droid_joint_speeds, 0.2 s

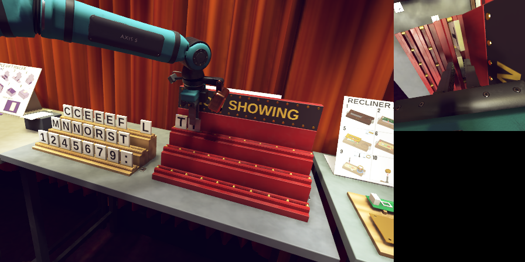R joints 53 0 98 11 70 47, 482 -486 189, 26 -6 -96, 94 -20 27, 20. Camera -261 -570 400, 94 9 -32, 12 -99 9

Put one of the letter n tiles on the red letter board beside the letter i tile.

[0.04, -0.03, 0.05, 0.23, -0.21, -0.12, 0.82]
